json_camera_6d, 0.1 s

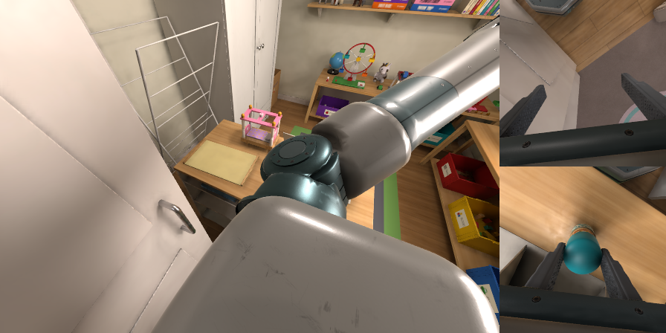R 291 94 754, 0 64 77, -99 -9 7, 59. L -325 646 -110, 0 64 77, 57 63 -53, 128. Base. Head -65 50. Camera 1508, 0 -64 -77
{"right": {"position": [0.291, 0.094, 0.754], "rotation": [-0.110, 0.762, -0.638, -0.994, -0.086, 0.068], "gripper": 0.059}, "left": {"position": [-0.325, 0.646, -0.110], "rotation": [0.820, -0.438, 0.368, 0.573, 0.629, -0.526], "gripper": 0.128}, "base": [0.000, 0.000, 0.000], "head": [-1.136, 0.874]}

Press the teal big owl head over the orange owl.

{"right": {"position": [0.292, 0.114, 0.778], "rotation": [-0.109, 0.762, -0.639, -0.994, -0.084, 0.069], "gripper": 0.046}, "left": {"position": [-0.325, 0.646, -0.110], "rotation": [0.820, -0.438, 0.369, 0.572, 0.629, -0.526], "gripper": 0.128}, "base": [0.000, 0.000, 0.000], "head": [-1.135, 0.874]}
